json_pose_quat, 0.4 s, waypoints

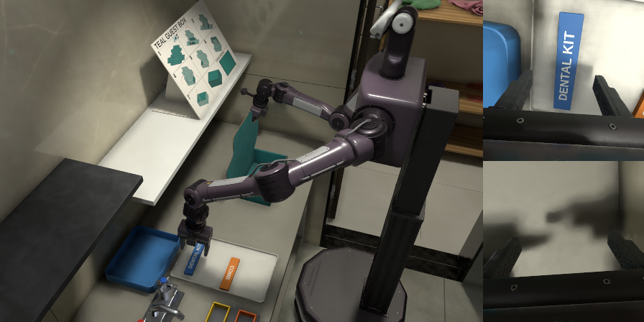R 612 -269 101, 27 3 -96, 2 -100 -3, 110. L 564 442 59, 12 1 -99, -99 -11 -12, 76. Base. Camera 52 1225 1276, 29 -69 -66, -93 -37 -2
{"right": {"position": [0.612, -0.269, 0.101], "rotation": [0.016, -0.991, -0.007, -0.136], "gripper": 0.110}, "left": {"position": [0.564, 0.442, 0.059], "rotation": [0.046, -0.743, 0.667, -0.040], "gripper": 0.076}, "base": [0.000, 0.000, 0.000]}

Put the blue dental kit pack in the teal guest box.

{"left": {"position": [0.564, 0.442, 0.058], "rotation": [0.046, -0.743, 0.666, -0.040], "gripper": 0.046}}
